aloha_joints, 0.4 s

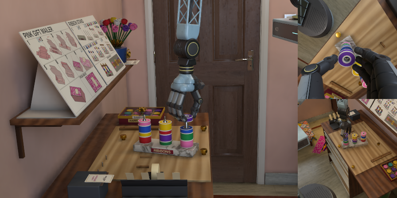R joints -3 54 4 120 -25 5 0, 591 63 181, 4 2 -100, 86 51 4, 51, tips 0 -40 176, 30 28 178, 0 34 179, -30 28 178. Torso joints 860. Camera 799 1703 680, -3 -97 -25, -100 5 -4
[-0.052, 0.939, 0.064, 2.089, -0.436, 0.083, -0.009, 0.33, 0.000, -0.040, 0.176, 0.030, 0.028, 0.178, 0.000, 0.034, 0.179, -0.030, 0.028, 0.178, 0.860]

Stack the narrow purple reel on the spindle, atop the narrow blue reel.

[-0.073, 1.001, 0.040, 2.062, -0.433, 0.043, -0.005, 0.23, 0.000, -0.033, 0.175, 0.030, 0.027, 0.178, 0.000, 0.025, 0.177, -0.030, 0.027, 0.178, 0.860]
